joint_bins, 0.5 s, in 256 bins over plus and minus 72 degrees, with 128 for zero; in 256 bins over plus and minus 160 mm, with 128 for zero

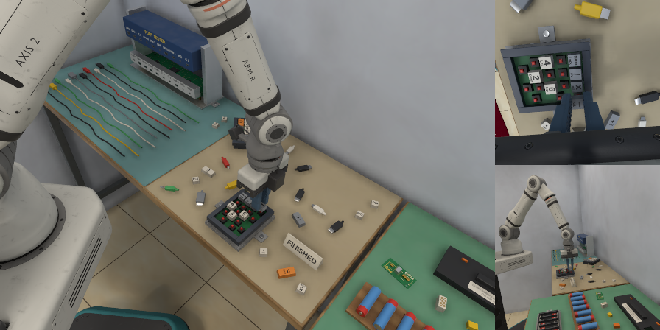R joints 66 38 118 0 24 -118, 250 -417 879, 0 1 -100, 79 -61 0, 15. Torso joints 566. Base. Camera -259 -408 1479, 72 3 -69, 9 -100 4

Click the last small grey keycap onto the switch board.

128 131 128 128 126 128 26 128 128 128 128
